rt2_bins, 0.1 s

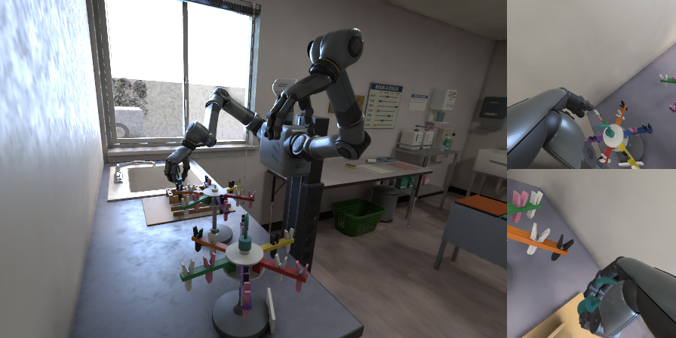R 609 78 183, 1 0 -100, 91 42 1, 20, tips 16 28 123, 25 65 125, 6 66 124, -14 59 121. L 440 606 459, 0 0 -100, -100 0 0, 96, tips 17 13 122, 29 -106 123, 6 -107 125, -18 -107 121. Base. Camera 781 1092 535, -44 -85 -28, -90 44 6

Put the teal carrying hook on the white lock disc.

0 119 146 137 129 128 150 241 128 128 128 128 128 128 128 128 128 128 128 128 128 128 128 128 128 128 0 128 128 128 128 128 128 128 128 128 128 128 128 128 128 128
